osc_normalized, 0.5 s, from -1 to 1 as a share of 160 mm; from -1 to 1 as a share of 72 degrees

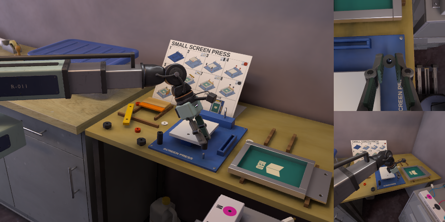R 458 -613 90, 0 -53 -85, -100 0 0, 19. Base. Camera -399 -952 644, 78 44 -45, 51 -86 4

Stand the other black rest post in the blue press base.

[0.001, -0.005, -0.039, 0.000, 0.000, 0.000, 1.00, 0.000, 0.000, 0.000]
